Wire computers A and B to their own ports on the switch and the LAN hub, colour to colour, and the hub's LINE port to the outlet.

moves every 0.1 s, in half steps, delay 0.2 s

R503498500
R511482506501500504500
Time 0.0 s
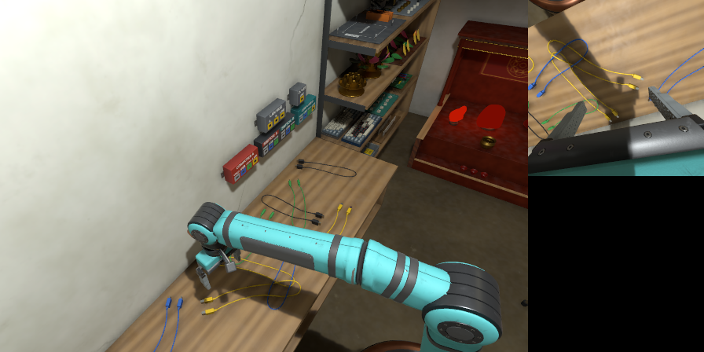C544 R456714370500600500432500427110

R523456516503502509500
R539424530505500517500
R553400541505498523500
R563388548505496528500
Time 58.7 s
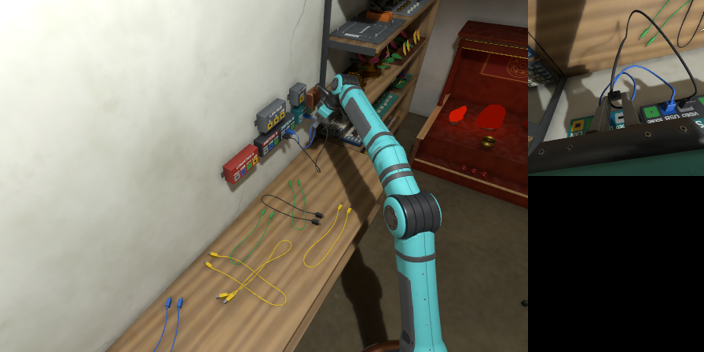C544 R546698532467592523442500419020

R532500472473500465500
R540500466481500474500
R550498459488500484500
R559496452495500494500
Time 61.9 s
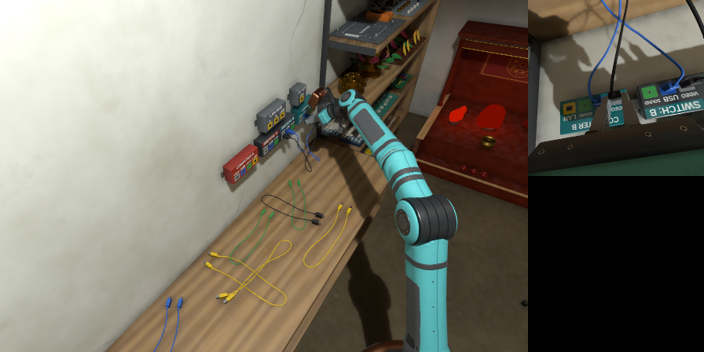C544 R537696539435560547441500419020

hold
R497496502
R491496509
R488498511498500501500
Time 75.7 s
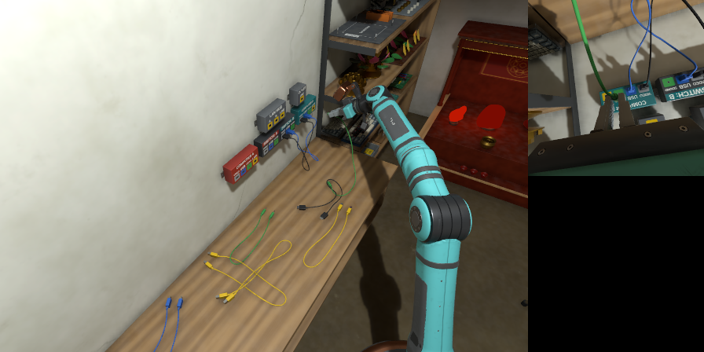C544 R559693544435557550438498422010

R458504530
R479498511503498500500
R491496502
hold
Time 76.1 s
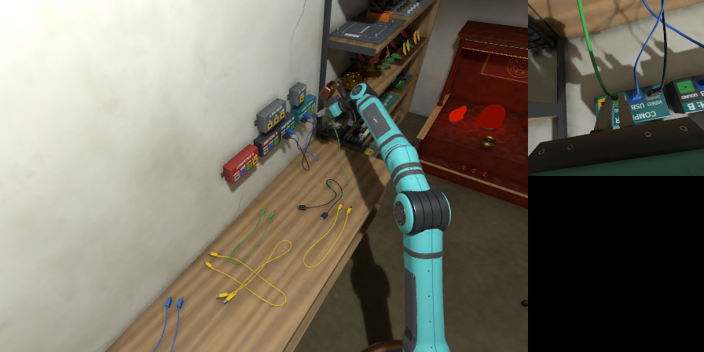C544 R549697553436560548440500420010

hold
hold
R494496502
R486498505500498500500
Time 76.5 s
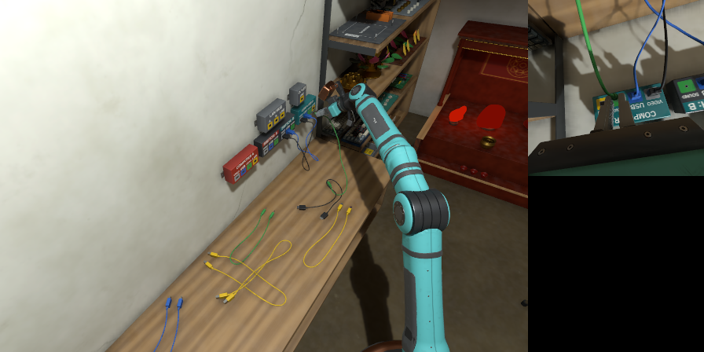C544 R549697553436559548440500420010

R483498508
R483498510
R484494509
R484496509
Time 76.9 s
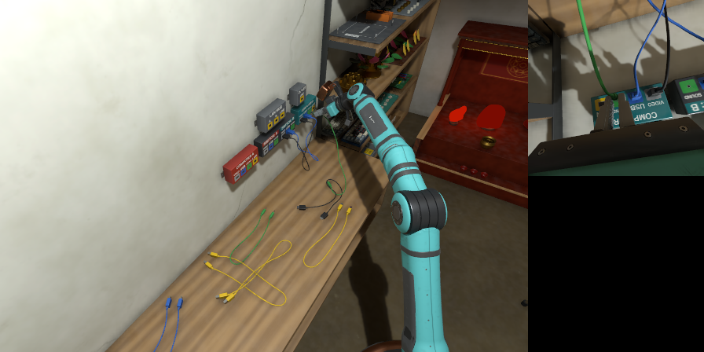C544 R547697554435559548441500420010

R482498509
R480498510
R480500510501500502500
R480500510
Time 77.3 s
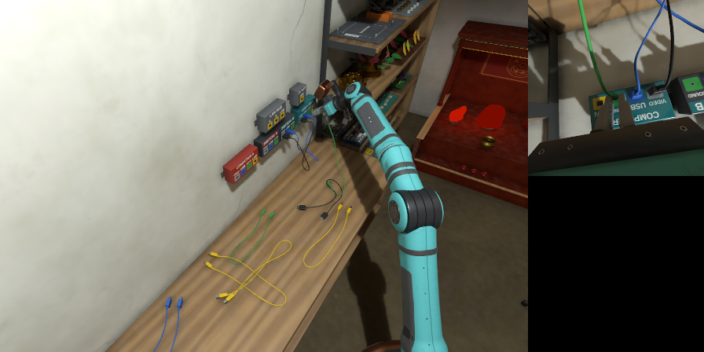C544 R544697556435560548441500420010

R480500510
R478502511
hold
R486500505
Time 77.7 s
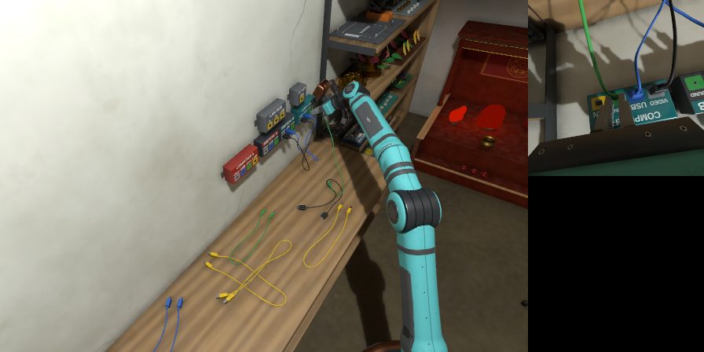C544 R543697557435559547441500419010

R496498501
R503496498503500500500
R505496496
hold
R501496494500500500500
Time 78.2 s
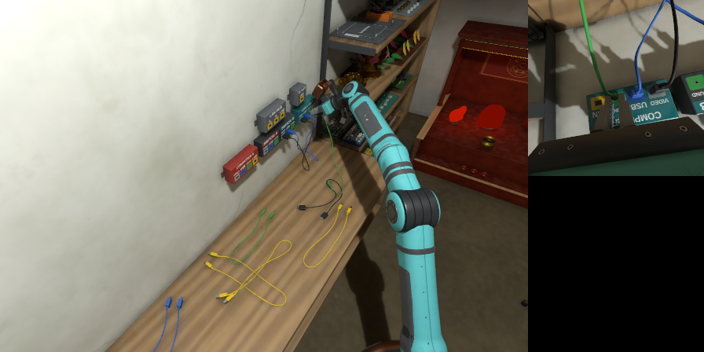C544 R543697557435560548441500420010

hold
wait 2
R501496494500500500513
R502496496
hold
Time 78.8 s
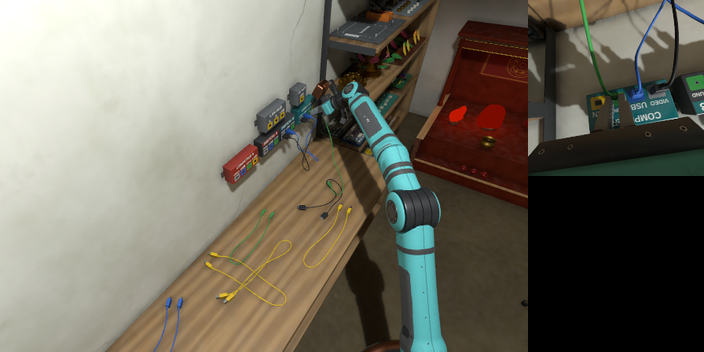C544 R543697557435559548440500420010

hold
R504492495
R507486490
R520478480504502502500
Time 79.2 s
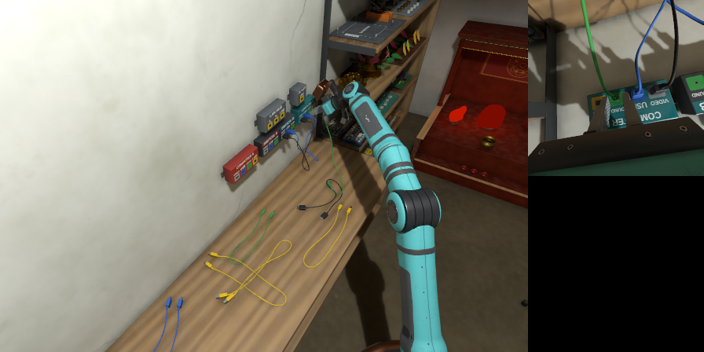C544 R543697557435559548440500420023

R533472468508504507500
R545470457514508512500
R551472449523512518500
R550478444530518522500
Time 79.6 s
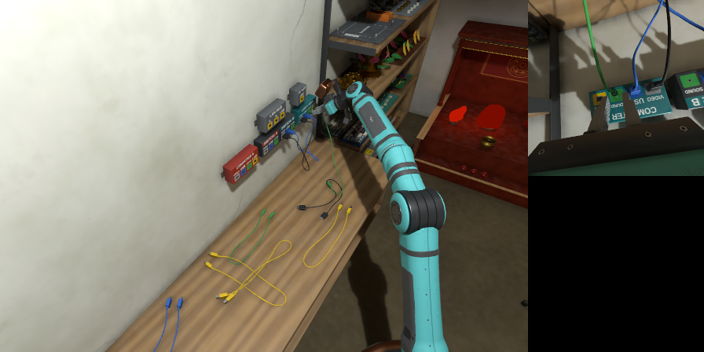C544 R547694553435556551439501421023

R545486444533524522500
R542496444531530518500
R540506445530534513500
R537512444527538507500
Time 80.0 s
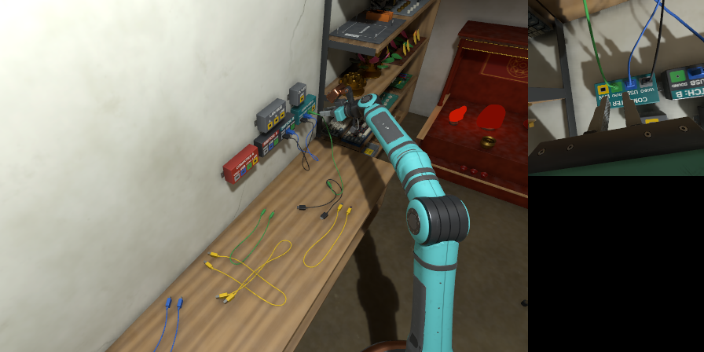C544 R555691545435538566430506429023

R534518442521542503500
R533524441517546498500
R531530441511546495500
R530536441504546490500
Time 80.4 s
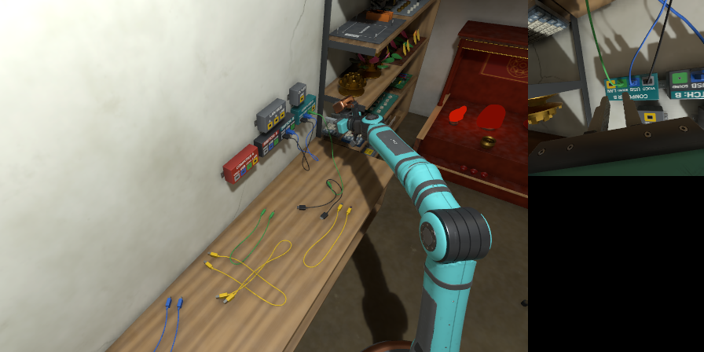C544 R560694536451525583416512447023

R530538441498544487500
R525542441491542485500
R521548440482540485500
R520552439476538484500
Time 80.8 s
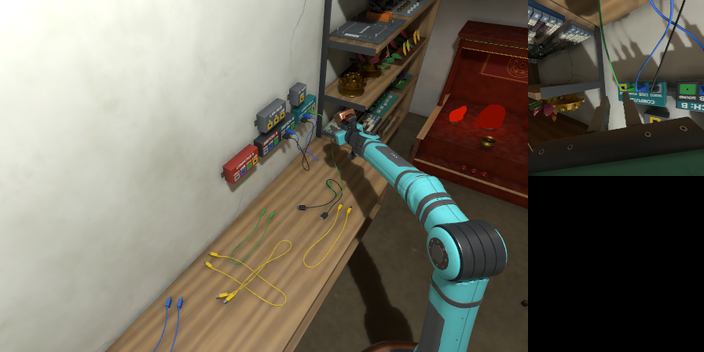C544 R565700528474526593406517469023

R519554439471534484500
R516556438465530484500
R513558439460524487500
R511558441455518489500
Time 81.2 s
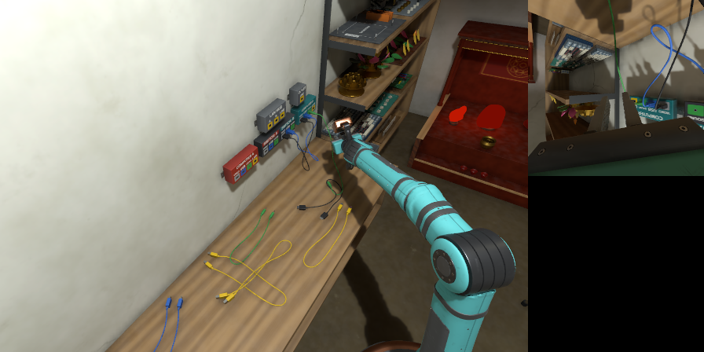C544 R568707520493538592404522484023

R509558443455512492500
R506556446452508494500
R504554450454504497500
R501548456458502499500
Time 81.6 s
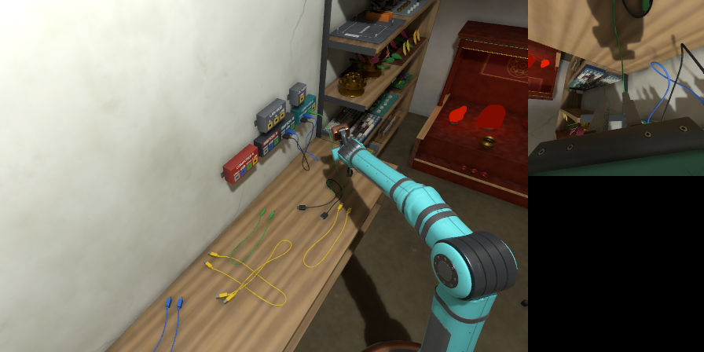C544 R570717511505559581404525488023

R501538464466500501500
R500528474473498502500
R501516484
hold
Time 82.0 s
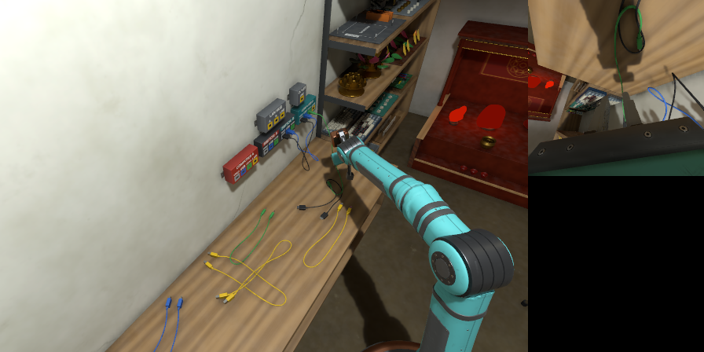C544 R571725504507575565404522484023

hold
hold
R491504496507498507503
R481512494514496515500
R465530491524494527500
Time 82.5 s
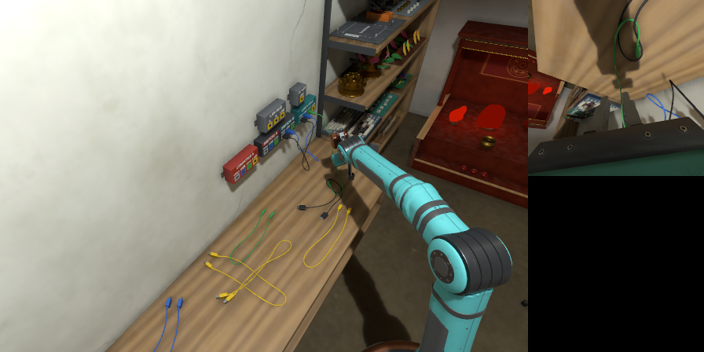C544 R570727503506579561404521482023

R453548489529492532500
R452570487527494532500
R456582487521496529500
R469580490512498521500
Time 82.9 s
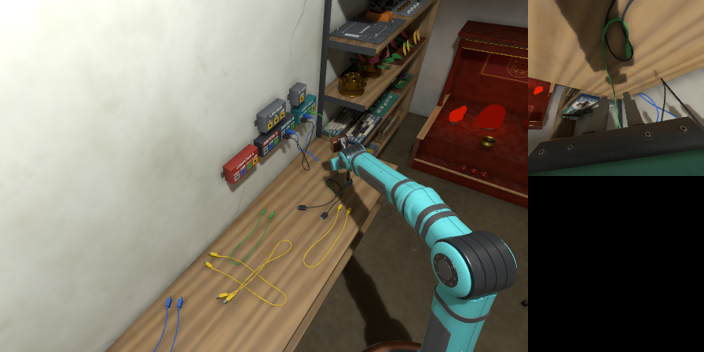C544 R566731502495572569403512481026

R483566493
R493540494
hold
hold
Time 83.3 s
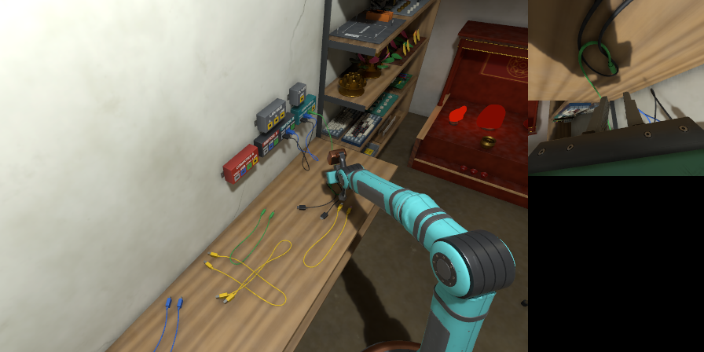C544 R560744501485564575402501480026

hold
hold
R491468494500504502500
R478440487499506506500
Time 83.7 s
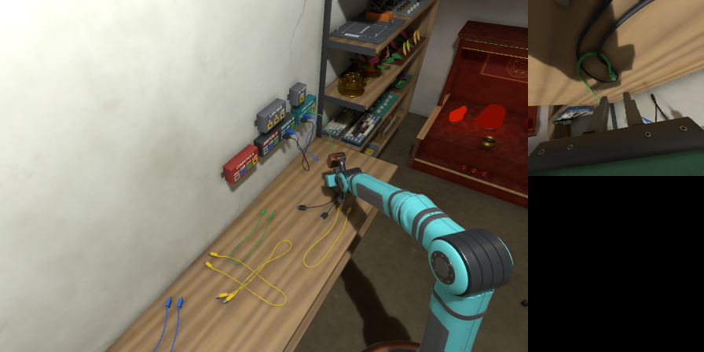C544 R560747501485564575402500480026

R450420474492512509500
R422420461486516512500
R397436449482520509500
R381454442481522507500
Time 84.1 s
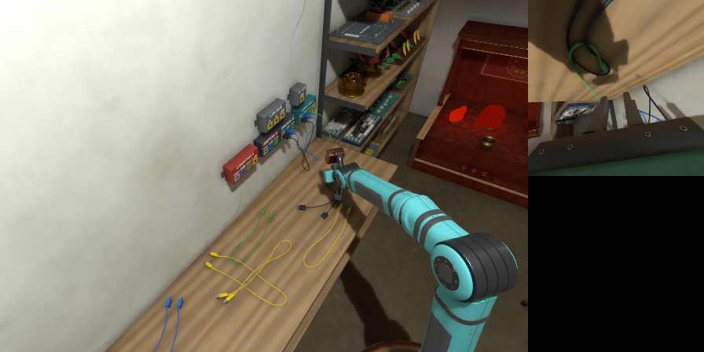C544 R553737498486566574401496485026

R375472437481522504500
R373482435484524501500
R373492435486526497500
R373498438490528496500
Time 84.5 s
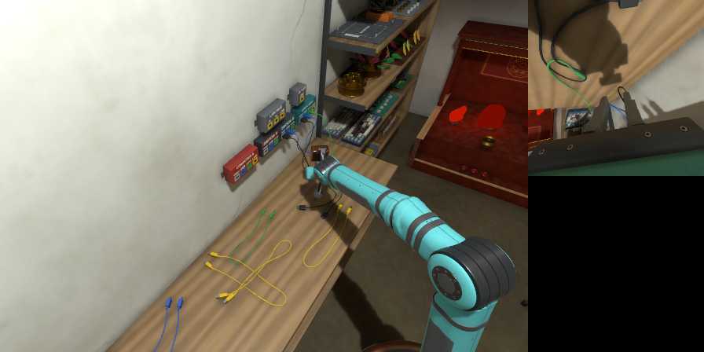C544 R534732489493573567400492498026

R373506438494530494500
R374510439500530492500
R375516438505532491500
R376520439511534490500
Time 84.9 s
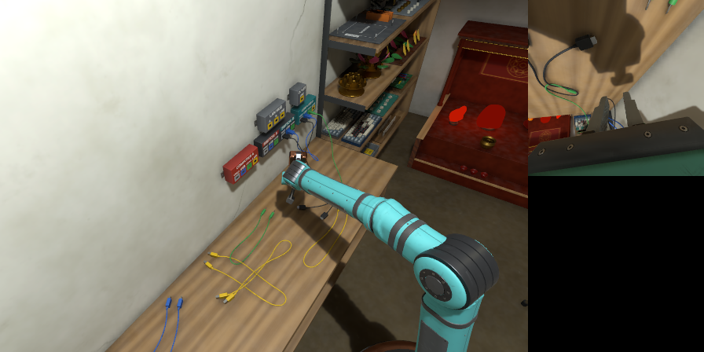C544 R514732479506576564401495514026

R379528442517536491500
R384534444520536489500
R400542452524536489500
R420548460524532489500
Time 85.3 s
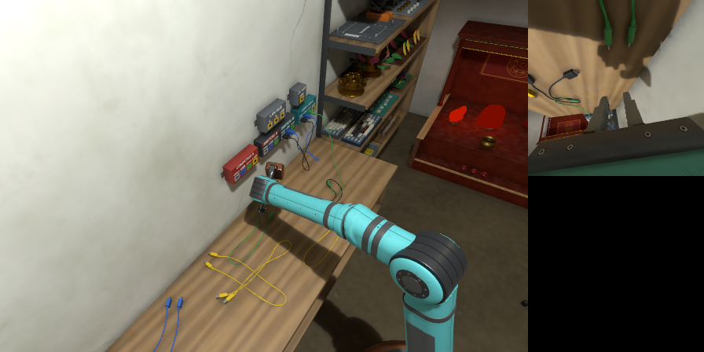C544 R496736471520572566405499531026

R446548474519522492500
R468544484512514492500
R487530491504506496500
hold
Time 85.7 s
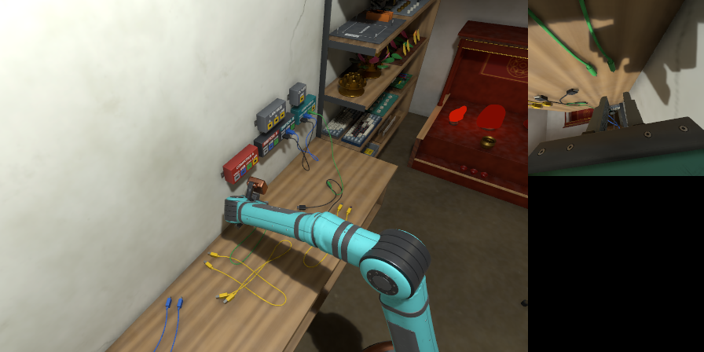C544 R483744465535562570411499546026

hold
hold
hold
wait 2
R503498501
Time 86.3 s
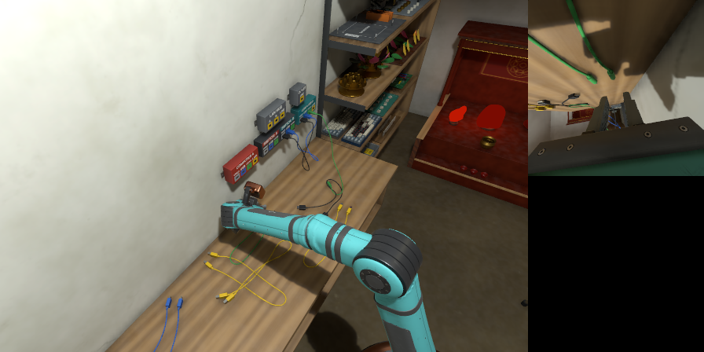C544 R482747464538561570412500547026

hold
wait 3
R506520506
R511542512502498499500
R511558512
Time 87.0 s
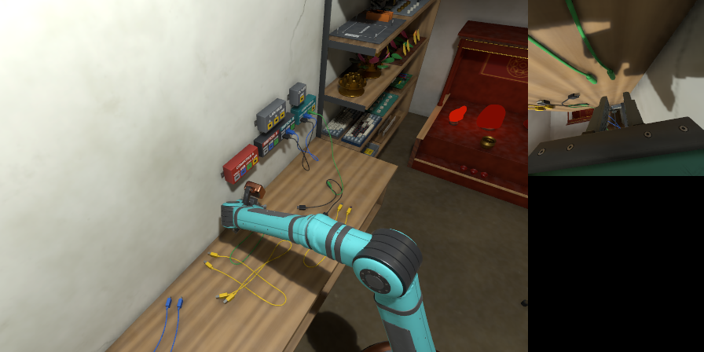C544 R482747464538561570412500547026

R506556508
R503544501
R502530499
hold
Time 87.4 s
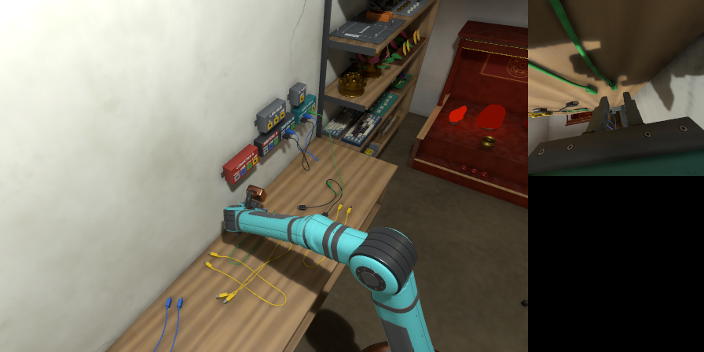C544 R484755466537560570411500547026

hold
hold
R501500497500500500474
hold
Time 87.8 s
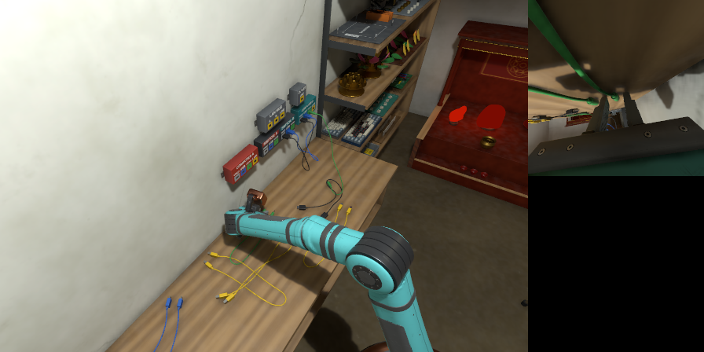C544 R484759466537560571411500546026

hold
hold
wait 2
R504468491500498504500
R508434480501496506500
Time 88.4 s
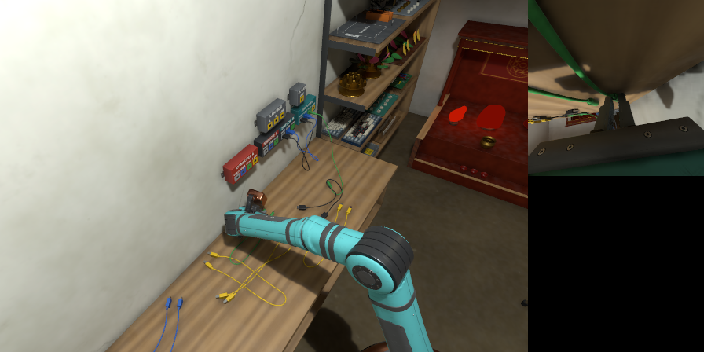C544 R484759466537560571411500547011

R506396468500490509500
R501376459497486511500
R494368456494480510500
R488364455494478510500
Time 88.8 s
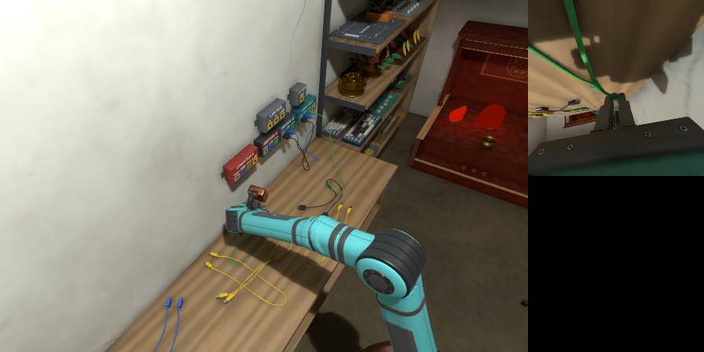C544 R484747462532562572410497543011

R482362453493476510500
R476362451495474509500
R473362450495472510500
R469364451497470509500
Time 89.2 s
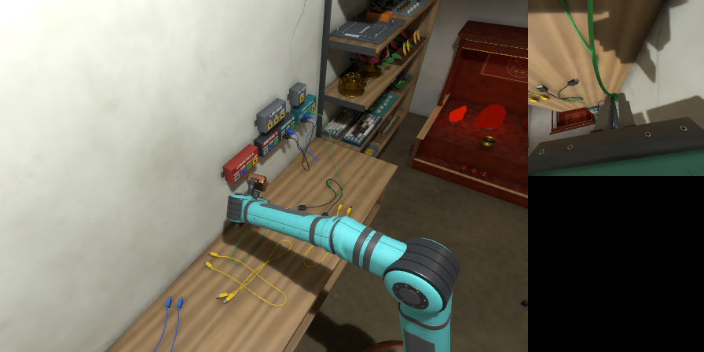C544 R481725455520566573405494531011

R468364453499468511500
R466364453500468510500
R464362452502468510500
R462362451501466510500
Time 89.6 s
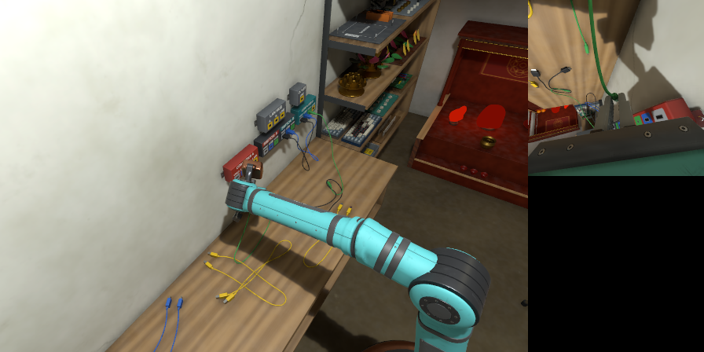C544 R476704447504567574402489515011

R461364452503466508500
R461364452504464508500
R461362452506464508500
R462362453508464508500
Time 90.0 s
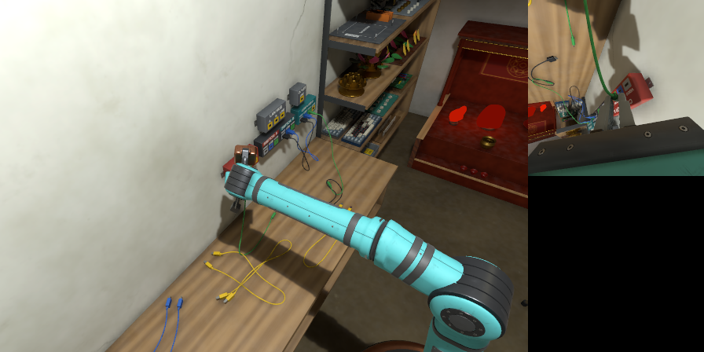C544 R470682440487566574401485496011

R460362450509464509500
R461362450513464510500
R461362450515464509500
R461360451514466510500
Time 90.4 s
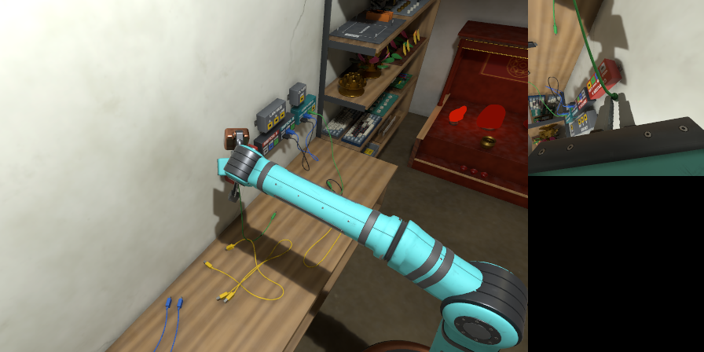C544 R463660432470562572405481476011

R462360453516466509500
R464358453518466509500
R468358452519466510500
R473356451522466511500
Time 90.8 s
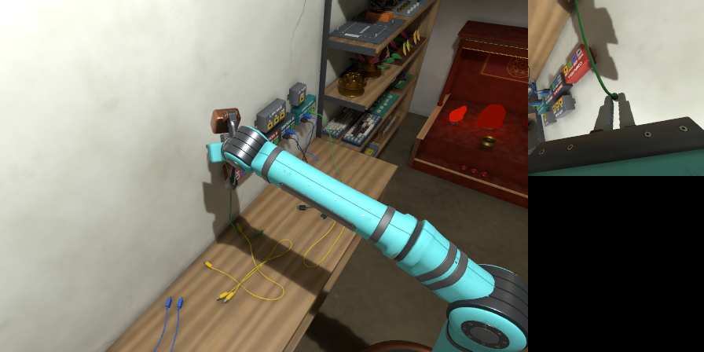C544 R457638424454554570412480457011

R479356452522468510500
R488356455524470510500
R512360462526474508500
R539372472525478507500
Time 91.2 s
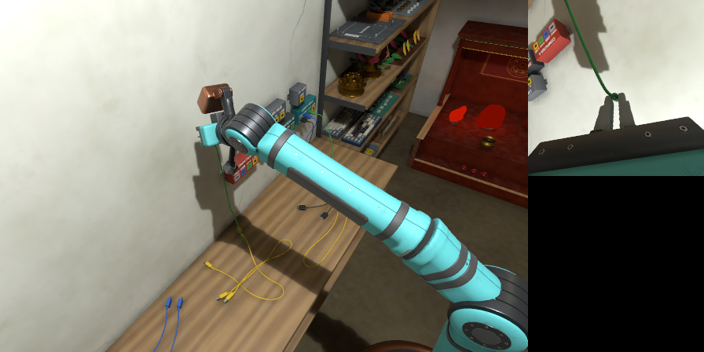C544 R453618418440545566421482442011

R578410495521484502500
R600456521520492496500
R599512553514496488500
R583552576510498484500
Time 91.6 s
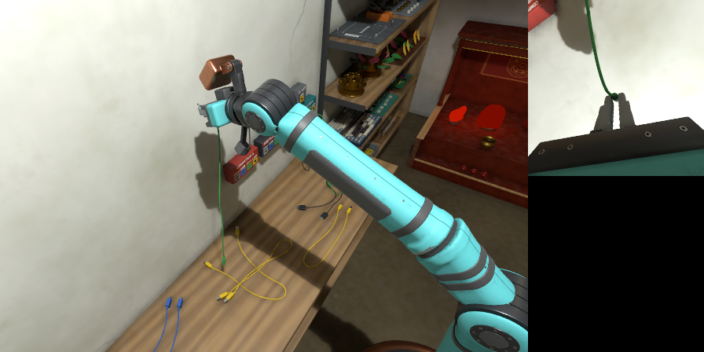C544 R459600414432535564429488431011

R560582590506498480500
R547596595503498480500
R548600591503498480500
R552604587503498480500
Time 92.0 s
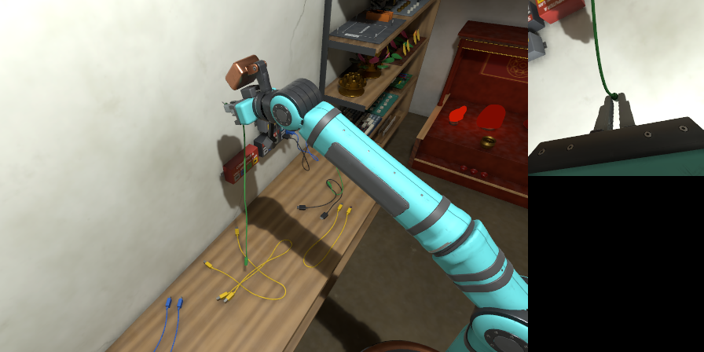C544 R472608426433537565430498429011

R561602583503498480500
R568602579503500483500
R573600574502500484500
R578602570502500484500
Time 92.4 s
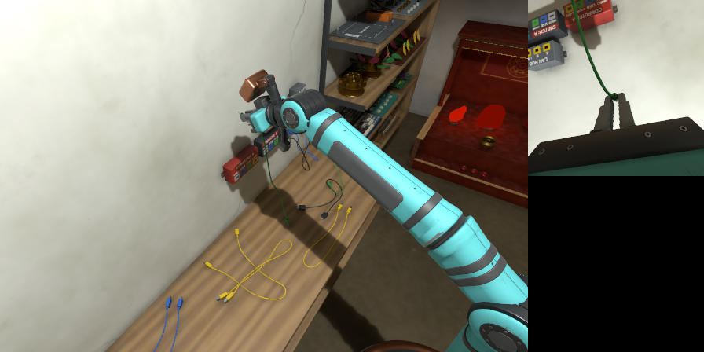C544 R481627442437543565431508428011

R579602566500498483500
R579604566500498483500
R578604566500500486500
R578606564501500486500
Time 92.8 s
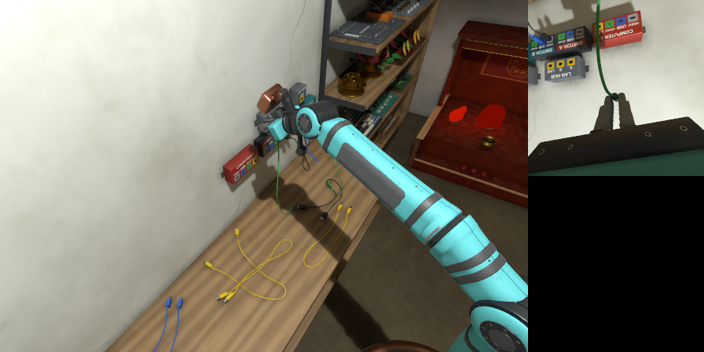C544 R492642452440547564433513427011

R576606563499500487500
R575606564499500487500
R572606567499500487500
R567606569501500489500
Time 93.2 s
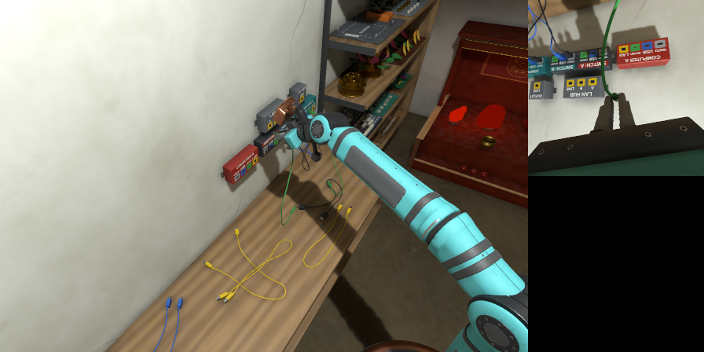C544 R505661464444552564434519427011

R560606573499498490500
R551606578499498490500
R535604586499496490500
R519600592501494492500
